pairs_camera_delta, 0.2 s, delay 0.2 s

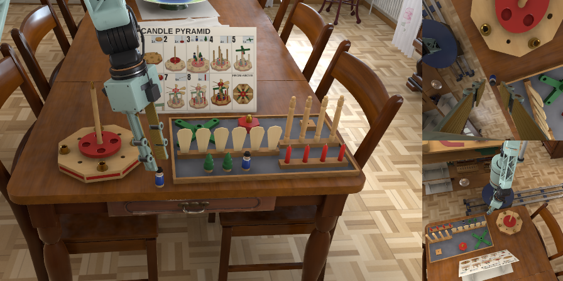R -150 43 1136, 19 86 47, 40 -51 76, 46. Base. Camera 1544, 4 -82 -57

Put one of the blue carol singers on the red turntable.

position x=+1 y=+13 z=+7 rotation rx=+0.1 ry=+0.0 rz=-0.2
